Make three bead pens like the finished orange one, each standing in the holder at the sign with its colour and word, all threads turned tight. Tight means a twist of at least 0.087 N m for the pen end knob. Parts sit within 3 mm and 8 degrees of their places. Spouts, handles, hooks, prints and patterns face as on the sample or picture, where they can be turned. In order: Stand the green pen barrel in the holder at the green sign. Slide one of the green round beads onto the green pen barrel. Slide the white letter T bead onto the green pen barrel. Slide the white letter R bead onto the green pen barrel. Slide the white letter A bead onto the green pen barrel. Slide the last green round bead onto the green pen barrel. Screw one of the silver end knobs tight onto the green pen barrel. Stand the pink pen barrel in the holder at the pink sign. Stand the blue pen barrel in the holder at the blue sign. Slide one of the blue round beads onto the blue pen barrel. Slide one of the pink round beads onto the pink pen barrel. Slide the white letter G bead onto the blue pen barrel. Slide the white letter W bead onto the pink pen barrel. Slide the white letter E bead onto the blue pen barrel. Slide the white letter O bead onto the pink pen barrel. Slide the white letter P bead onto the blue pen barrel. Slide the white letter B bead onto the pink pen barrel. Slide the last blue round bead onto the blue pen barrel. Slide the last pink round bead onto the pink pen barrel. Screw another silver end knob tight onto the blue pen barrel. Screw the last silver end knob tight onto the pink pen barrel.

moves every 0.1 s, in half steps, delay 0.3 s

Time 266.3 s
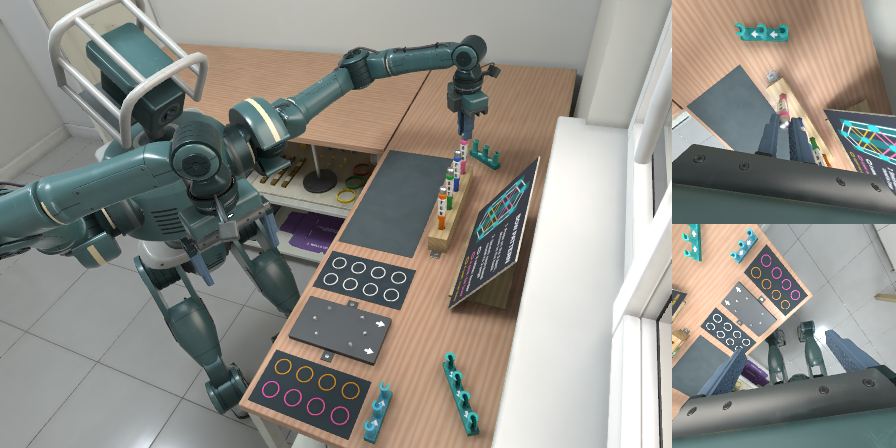C544 R445639376500600500420500440110e371598366 L560679503501600498523498403015e496643540

L500502500500612500500
L500502500500614500500
L500502500500614500500
L500502500500614500500e504506497
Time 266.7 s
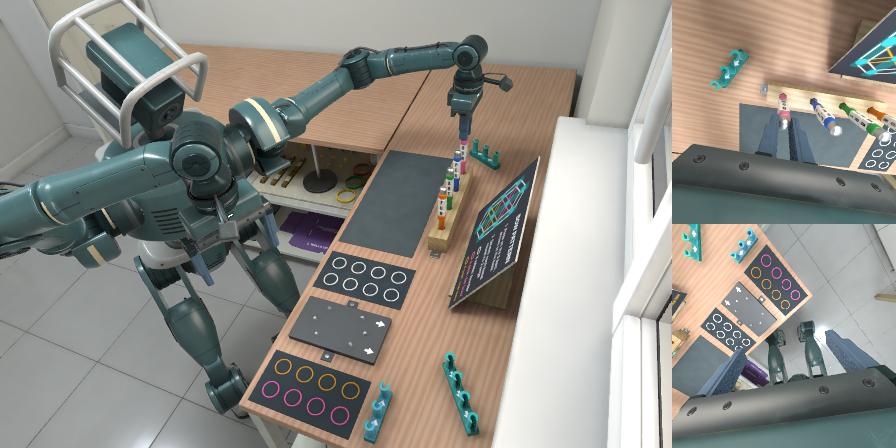C544 R445639376500600500420500440110e372597366 L560679503500600498444498417015e496643540

L500500500500614500500
L500500500500612500500
L500500500500612500500
L500500500498612499500
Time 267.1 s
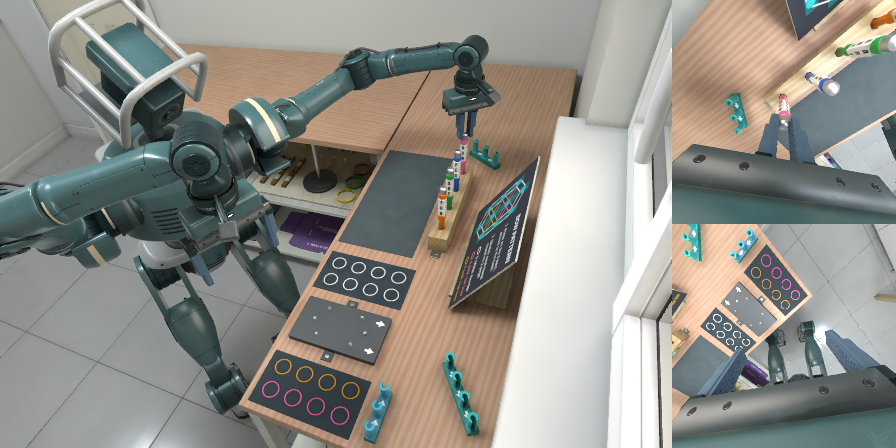C544 R445639377500600500420500440110e372598366 L560679503499600499400499497015e497643539

L500500500498614499500
L500500500498614499500
L500500500500612500500
L500500500500610500500e499508502
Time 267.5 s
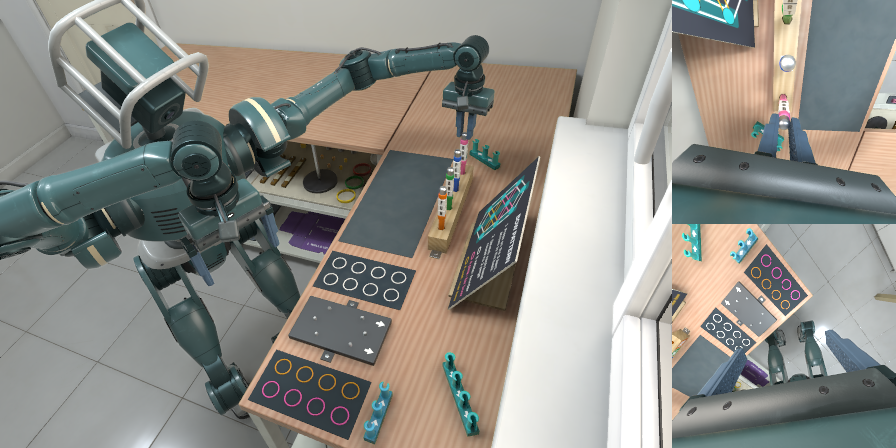C544 R445639377500600500420500440110e372598366 L560679503499600499431500573015e497643539

L500500500498600499500
L500500500498586499500
L501500498500564500500
L501500498500542500510
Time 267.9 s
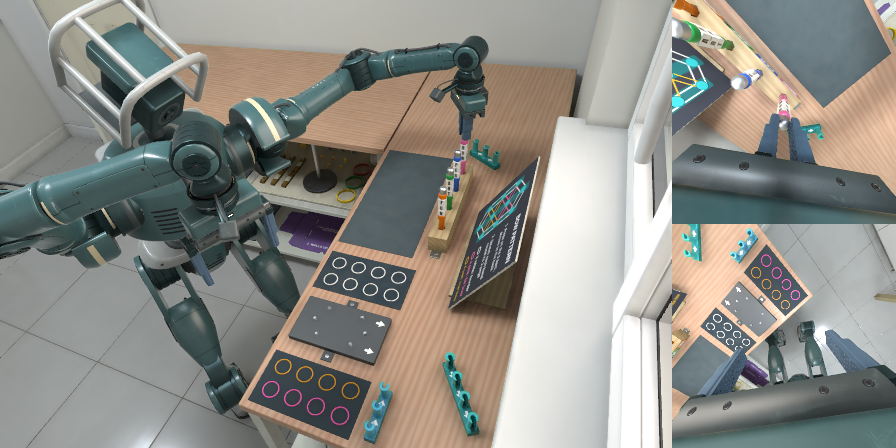C544 R445639376500600500420500440110e372597366 L560679503500600500495500600015e497643539

L500500500500522500500
hold
hold
L500500500499492502500
